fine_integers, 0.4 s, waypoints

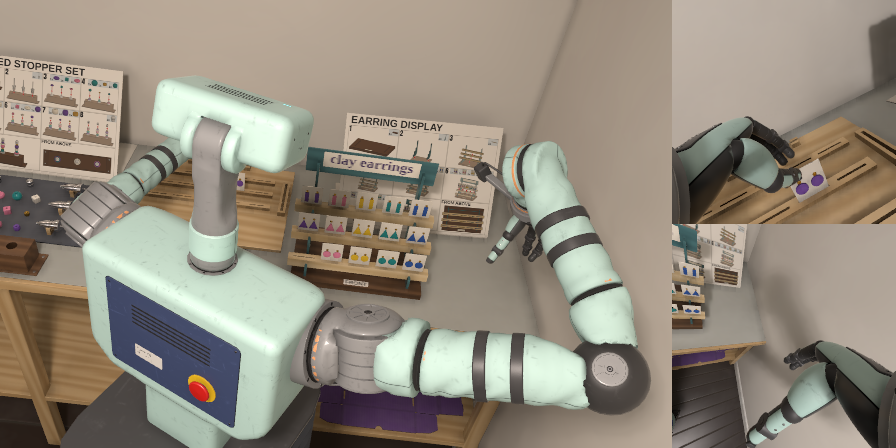R 358 -350 423, -23 13 -96, 84 -48 -26, 81, tips 13 -10 103, 18 89 104, 3 90 105. L 637 423 96, 28 -33 -90, -87 -48 -10, 14, tips 12 -26 104, 18 -52 105, 4 -52 105. Base. Camera -461 -389 1089, 69 30 -65, 49 -87 11
35753,-35029,42259,-25102,-14573,1924,8060,1263,-1036,10330,1783,8900,10427,340,8964,10528,63690,42325,9578,25056,-15253,6326,1356,1231,-2620,10429,1789,-5228,10523,371,-5243,10490,0,0,0

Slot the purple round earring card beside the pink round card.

35778,-35091,42227,-25077,-14666,1931,8060,1258,-1031,10331,1785,8896,10429,337,8960,10529,63686,42357,7018,25006,-15302,6263,1371,1144,-2567,10428,1791,-5150,10523,273,-5269,10493,48,-74,9
